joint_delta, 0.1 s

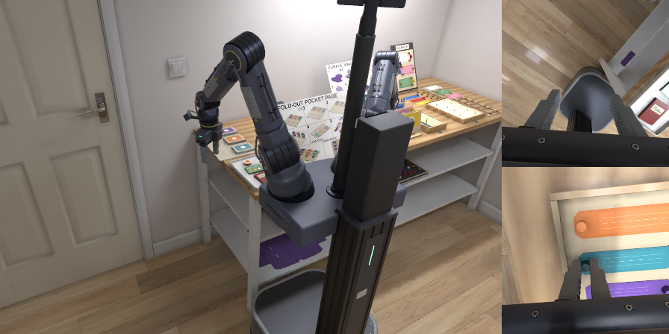R joints 40 50 -25 71 10 46 -155, 370 -625 27, 0 0 -100, 100 8 0, 11. L joints -12 8 -31 122 -21 46 28, 332 325 201, 0 0 -100, 54 -84 0, 65. Torso joints 571. Base. Camera -828 814 945, 73 -42 -53, -49 -87 2

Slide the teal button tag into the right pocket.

R495492498503497506503496 B500500500
